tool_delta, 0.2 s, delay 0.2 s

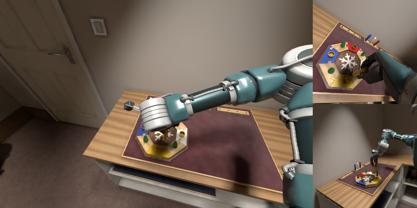R 36 427 292, 2 100 -2, 46 1 89, 10, tips 15 33 124, 23 56 125, 6 61 125, -10 43 56, -22 42 51. Base. Camera 608, 0 70 72, 100 0 0

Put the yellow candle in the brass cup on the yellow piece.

R513466521501500500490t500510497i499496499m500493497r500500500l500500500 B500500500
